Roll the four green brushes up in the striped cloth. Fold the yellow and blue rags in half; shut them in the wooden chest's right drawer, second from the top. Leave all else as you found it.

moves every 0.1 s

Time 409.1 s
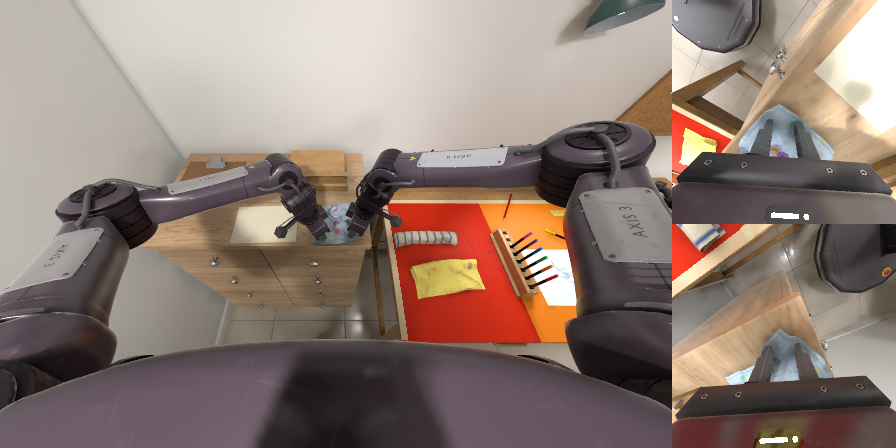C556 R509659349479597508463500407030e579554309 L484659347519597513442500582030e408575302 E500556

R500501499
L500501499
R500501499
R500502499500500500493 L500501499500500500493
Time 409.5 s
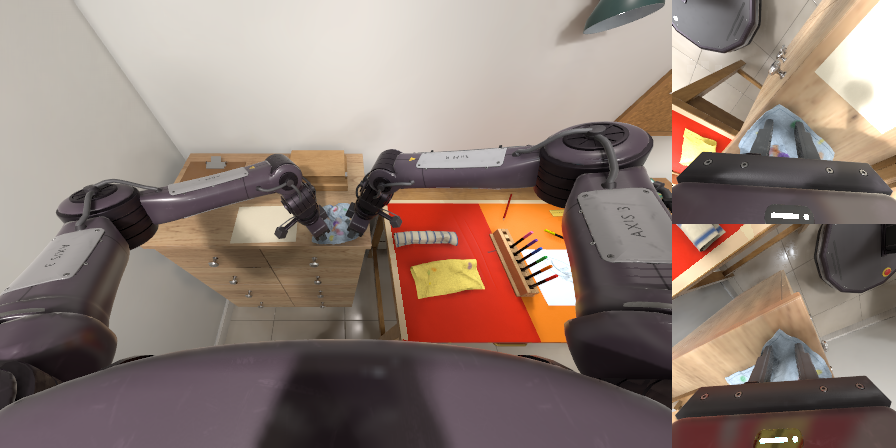C556 R509660350479597508463500407030e579554309 L484659347519597513442500582030e408575302 E500556

hold
L500502499
R500503499500500500504 L500502499500500500504
hold
hold
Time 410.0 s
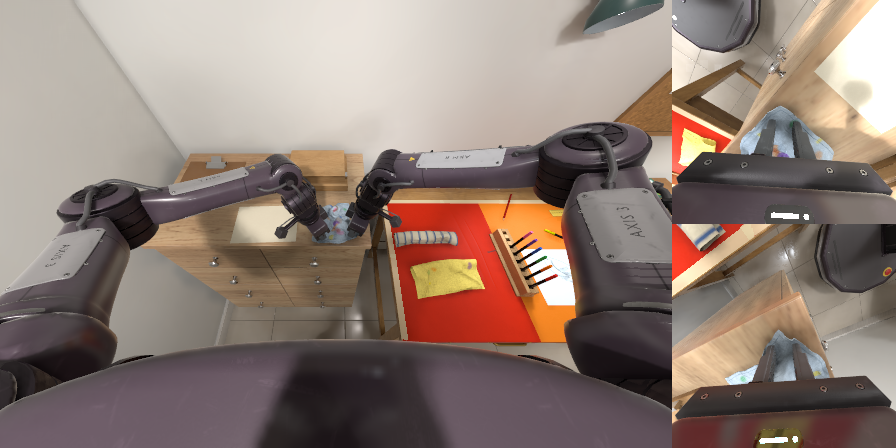C556 R509660350479597508463500407024e579554310 L484659347519597513442500582023e408575303 E500556

R501502498500500500495 L500503498500500500496
hold
L500502498499500500494
hold
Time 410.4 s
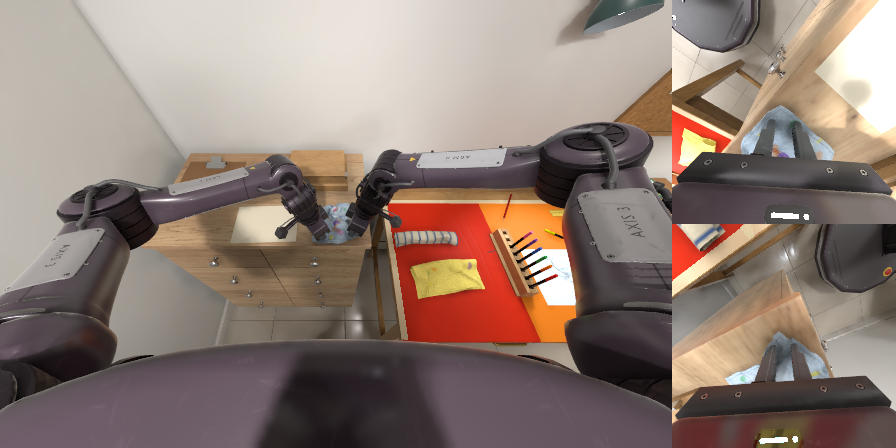C556 R509660350479597508463500407019e579554309 L484659347519597513442500582023e408575303 E500556

R501503499
hold
R501502499500500499494 L500502498500500500495
hold
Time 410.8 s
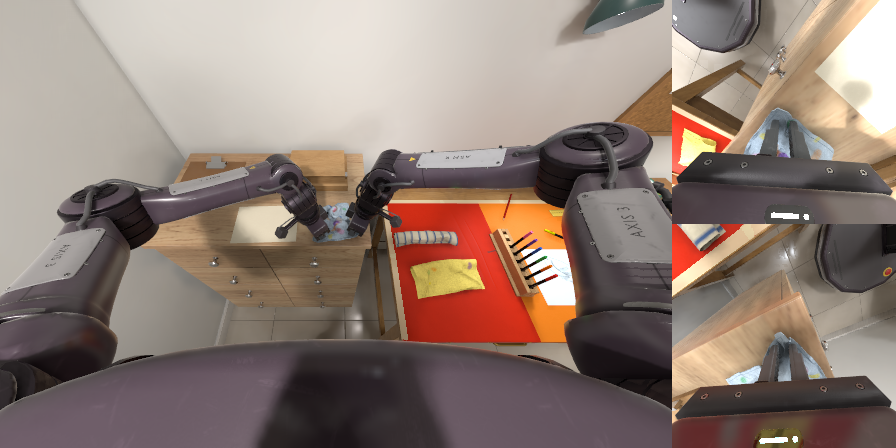C556 R509660350479597508463500407013e579554309 L484659347519597513442500582014e408575303 E500556

R500503499
hold
R501503498500500500495 L500503499499500500495
hold
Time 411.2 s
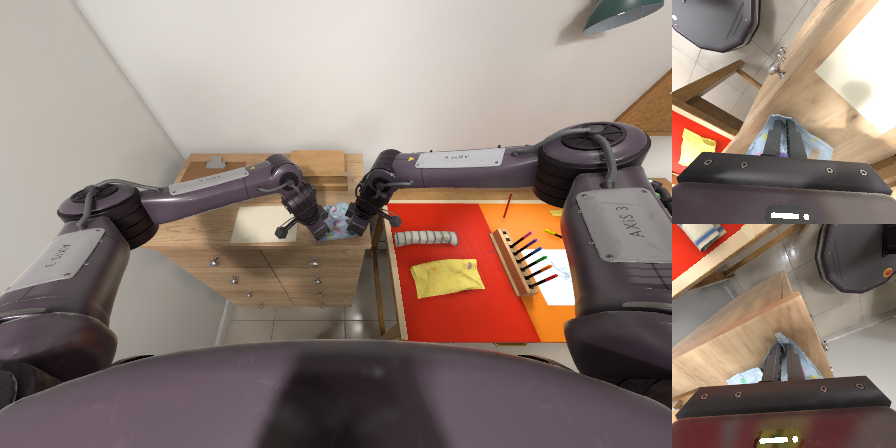C556 R509660350480598508463500407007e579554310 L484659347519597513442500582007e409575303 E500556

R501502499500500500497 L500502498500500500497
hold
R501503499500500500497 L499502499500500500497
L499503498
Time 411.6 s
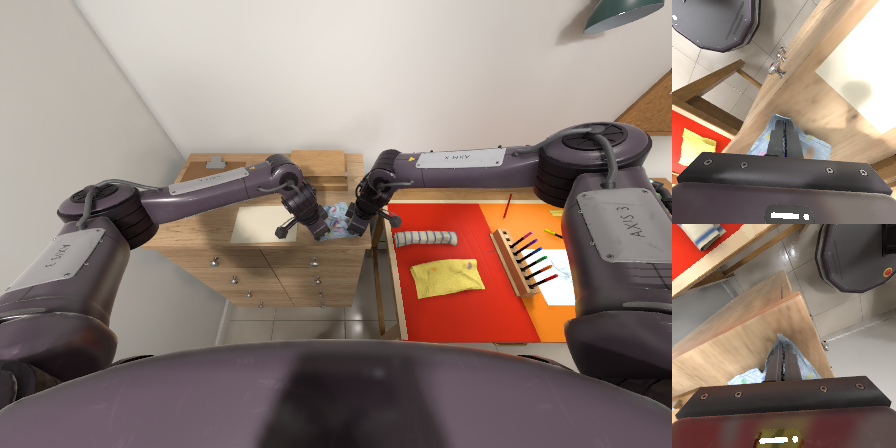C556 R509660350479597508463500407002e579554309 L484659347519597513442500582002e408575303 E500556

hold
R501502499
hold
R501503499
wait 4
R501501498 L500501499
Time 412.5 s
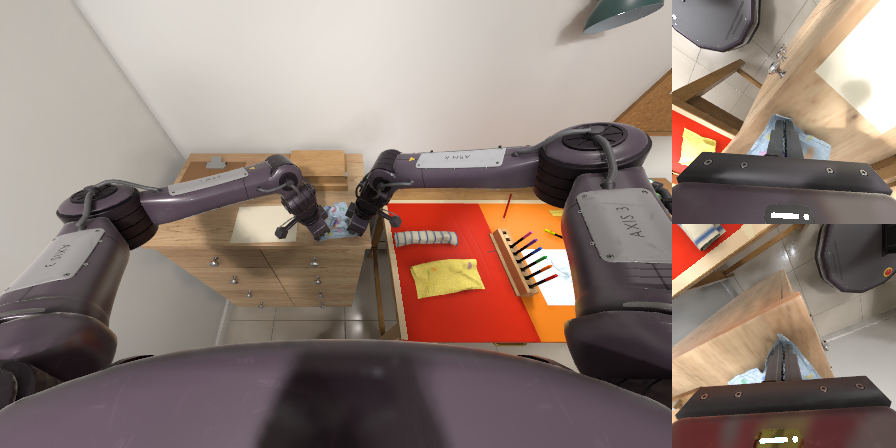C556 R509660350479597509463500407002e579555310 L484659347519597513442500582002e408576303 E500556

R501495498e498495501 L500495499e503494501
R501486499e497486501 L500486499e503485501
R500478499e497480501 L500478498e502479501
R500473497e499478501 L500473497e502477501
